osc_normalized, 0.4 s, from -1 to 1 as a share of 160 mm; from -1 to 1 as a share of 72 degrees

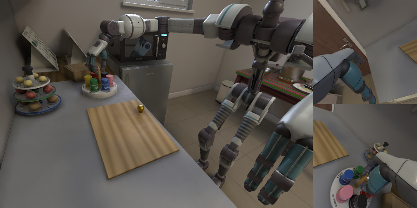R 727 -584 963, 0 -1 -100, 96 27 0, 25, tips 21 35 153, 30 81 154, 5 81 154. L 721 318 1079, 0 0 -100, -100 0 0, 119, tips 22 14 152, 30 -130 154, 6 -130 154. Base. Camera 1030 312 1311, -56 -63 -53, -78 61 10

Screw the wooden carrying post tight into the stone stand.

[-0.007, -0.010, -0.001, -0.001, 0.001, 0.446, 0.58, 0.000, 0.000, 0.000, 0.000, 0.000, 0.000, 0.000, 0.000, 0.000, 0.000, 0.000, 0.000, 0.000, 0.000, 0.000, -1.00, 0.000, 0.000, 0.000, 0.000, 0.000, 0.000, 0.000, 0.000, 0.000, 0.000, 0.000, 0.000]
